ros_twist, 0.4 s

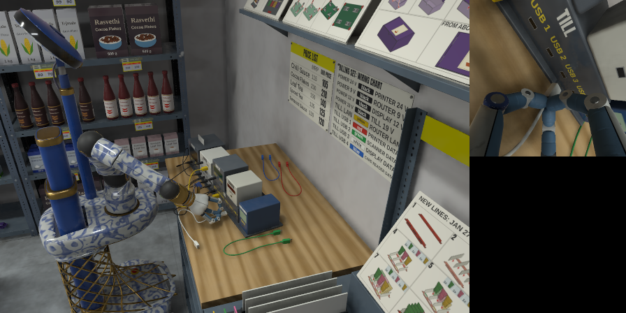R 396 -381 882, 76 -7 -65, 26 -88 40, 1, tips 0 -9 134, 5 3 132, -8 6 134. Base. Camera -65 -1529 1790, 37 80 -46, 90 -43 -2

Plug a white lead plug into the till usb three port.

twist: {linear: {x: 0.006, y: 0.002, z: -0.002}, angular: {x: -0.11, y: -0.11, z: 0.07}}
gripper: {position: 0.000}
thumb: {thumb_x: 0.000, thumb_y: 0.000, thumb_z: 0.000}
index: {index_x: 0.000, index_y: 0.000, index_z: 0.000}
middle: {middle_x: 0.000, middle_y: 0.000, middle_z: 0.000}
cmd_vel: {linear: {x: 0.000, y: 0.000}, angular: {z: 0.000}}
